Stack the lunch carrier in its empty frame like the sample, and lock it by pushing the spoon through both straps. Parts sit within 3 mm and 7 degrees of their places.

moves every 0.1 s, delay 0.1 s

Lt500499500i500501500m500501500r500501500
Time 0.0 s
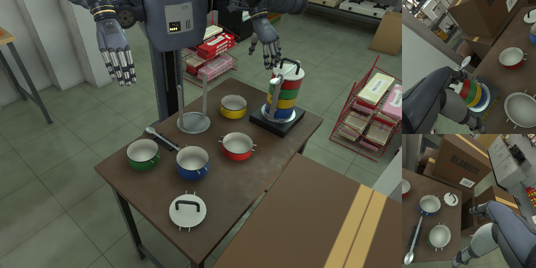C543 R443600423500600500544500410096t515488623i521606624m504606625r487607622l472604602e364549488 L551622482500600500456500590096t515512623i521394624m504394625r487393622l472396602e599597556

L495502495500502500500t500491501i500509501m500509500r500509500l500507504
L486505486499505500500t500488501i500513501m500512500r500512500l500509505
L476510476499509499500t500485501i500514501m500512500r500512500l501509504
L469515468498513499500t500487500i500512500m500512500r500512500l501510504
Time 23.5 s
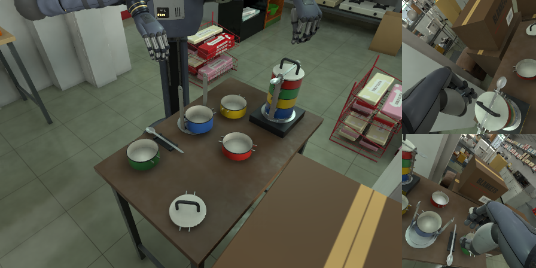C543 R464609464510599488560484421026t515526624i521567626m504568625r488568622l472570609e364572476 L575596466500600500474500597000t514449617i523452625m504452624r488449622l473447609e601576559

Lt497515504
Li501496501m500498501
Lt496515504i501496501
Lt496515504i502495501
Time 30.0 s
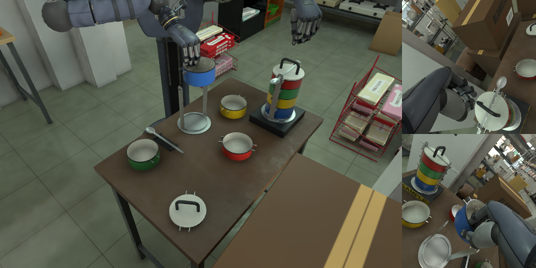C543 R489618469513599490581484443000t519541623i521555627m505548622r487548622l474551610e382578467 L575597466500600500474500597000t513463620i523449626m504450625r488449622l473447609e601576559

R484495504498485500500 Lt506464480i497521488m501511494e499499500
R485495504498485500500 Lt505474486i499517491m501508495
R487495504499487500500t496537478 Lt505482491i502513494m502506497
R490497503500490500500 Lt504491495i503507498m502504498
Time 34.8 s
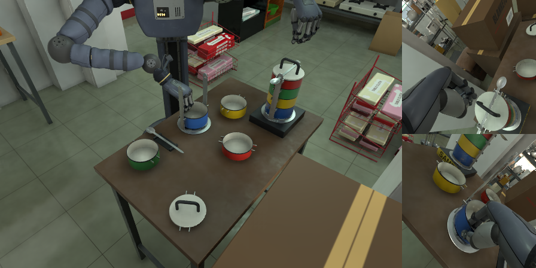C543 R481672472513599495591486462000t518541623i521555627m505548622r487546621l473551609e374611476 L575597466500600500474500597000t513456619i524453625m504451625r488449622l473447609e601576559

R500503500 Lm500499500
R500502500
Lt501490497i499506498m501503499
Lt504473488i497516492m501508496
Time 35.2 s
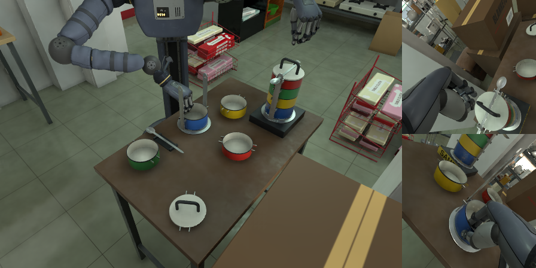C543 R481674472513599495591486462000t518541623i521555627m505548622r487546621l473551609e374612476 L575596466500600500474500597000t513464620i523449626m504450625r488449622l473447609e601576559

Lt506464480i496521488m501511494
Lt505474486i500516491m501508495
Lt505482491i502512494m500506496
Lt503491495i503507497m498505497
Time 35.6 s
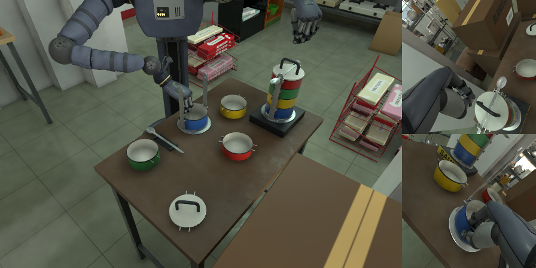C543 R481674472513599495591486462000t518541623i521555627m505548622r487546621l473551609e374612476 L575596466500600500474500597000t512455618i519452624m506450625r488449622l473447609e601576559

Lt502499499i502502500m499503499
Lt500508502i500495502m500501500
Lt500510503i499494502m500500501
hold
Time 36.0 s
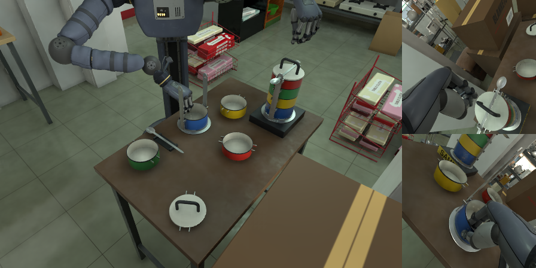C543 R481674472513599495591486462000t518541623i521555627m505548622r487546621l473551609e374612476 L575596466500600500474500597000t513459619i523451625m504451625r488449622l473447609e601576559

Lt501500501i499501500m500501500
R500500500t494532482i497474487m500496497l499498500 Lt503480493i498512495m501506496
Rt496514494i499489496m500498499r501498499l500499500 Lt506466483i497521490m501510494
Rt500499500i500501500m500501500r500501500l500501500 Lt505468482i497518490m501509494
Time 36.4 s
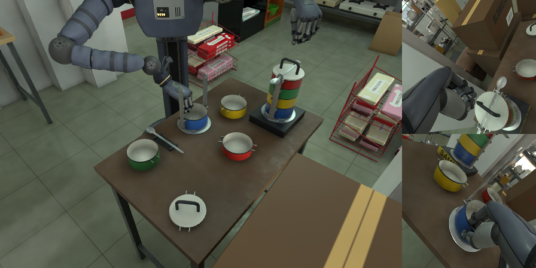C543 R481674472513599495591486462000t518540623i521555627m505548622r487546621l473551609e374612476 L575596466500600500474500597000t514457619i523453624m504452624r488449622l473447609e601576559

R500499500t500498500i500502500m500502500r500502500 Lt504479488i498513493m502506496
Rt499498500i500503500m500503500r500503500l501501499 Lt504488494i501509496m502505498
R499498500t499497499i500503499m500504500r500504500l499505500 Lt503497498i503505499m502503499
R499497500t498490500i500512499m500512502r499518501l499511500 Lt501505500i502501500m501501499
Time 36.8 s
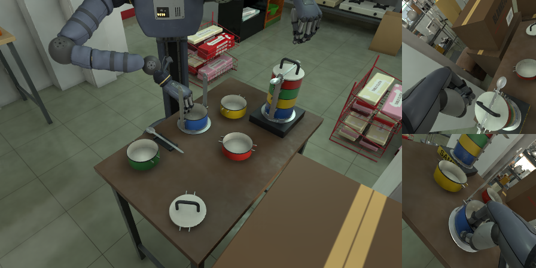C543 R481673472513599495591486462002t519537624i521558627m505551622r487549621l474552608e374612476 L575596466500600500474500597000t513453619i523453624m503451625r488449622l473447609e601576559

R500490500t497488501m500514503r500515500l498515501 Lt499511502i499495501m501499500
R500480501t498492501i500507499r501510499
R500476502m499506501r501506500l500507500 Lt500507502m500499501
R501477504t499500500r500504500 Lt501499501i500498501m500501500
